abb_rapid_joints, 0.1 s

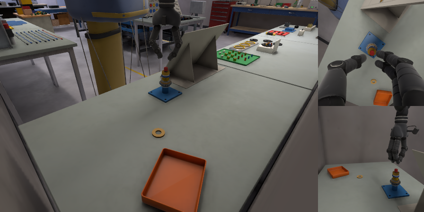R joints 124 -9 139 133 37 1 152, 515 -434 195, 0 0 -100, 99 15 0, 24, tips 0 -24 176, 15 22 178, -15 22 178. Torso joints 846. Base. Camera 772 -1141 425, -31 77 -55, 93 38 0
MoveAbsJ [124.4,-8.5,139.2,132.6,37.2,1.4,152.1], vmax, fine, tool0;
g_MoveTo 23.8;
Set_thumb [0.0,-23.9,176.3];
Set_index [15.2,22.4,177.8];
Set_middle [-15.2,22.4,177.8];
Set_torso [846.0];
Set_base [0.0,0.0,0.0];

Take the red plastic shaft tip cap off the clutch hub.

MoveAbsJ [120.5,-8.8,138.6,131.4,39.0,-1.0,152.7], vmax, fine, tool0;
g_MoveTo 24.3;
Set_thumb [0.0,-24.2,176.1];
Set_index [15.2,22.2,177.7];
Set_middle [-15.2,22.2,177.7];
Set_torso [844.7];
Set_base [-0.1,0.1,0.0];
